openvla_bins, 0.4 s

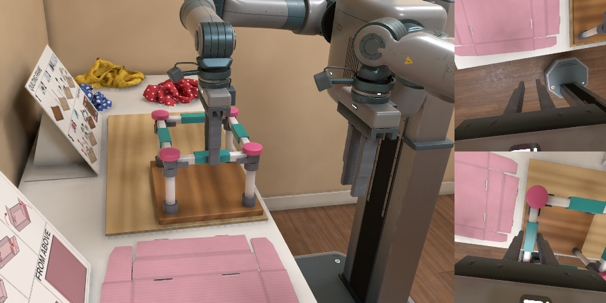R -34 8 1034, -4 89 45, -22 -44 87, 36. L 230 59 838, -4 89 45, -20 -45 87, 31. Base. Camera 640, 4 -89 -45

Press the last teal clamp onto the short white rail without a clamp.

131 100 115 128 128 128 72 128 128 128 128 128 128 61 128 128 128
